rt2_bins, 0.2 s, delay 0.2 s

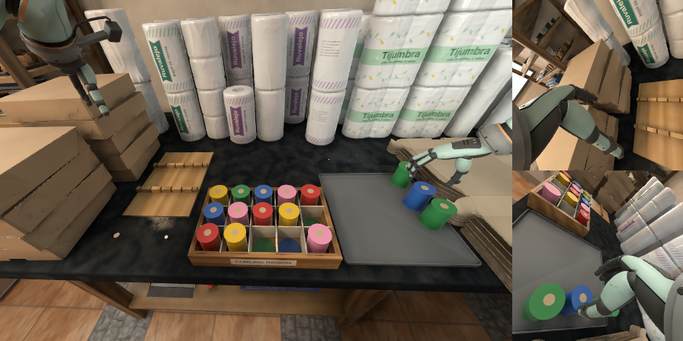R 621 -289 108, 0 1 -100, 32 95 1, 59, tips 13 3 105, 18 75 105, 4 75 105. L 504 452 303, 0 0 -100, -50 -86 0, 81, tips 12 10 103, 18 -89 104, 3 -90 105. Base. Head 14 29. Camera 196 22 448, 73 21 -65, 24 -97 -5

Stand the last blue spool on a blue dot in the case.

0 128 128 128 128 128 128 67 128 128 128 128 128 128 128 128 128 128 128 128 128 128 128 0 128 128 128 128 128 128 128 128 128 128 128 128 128 128
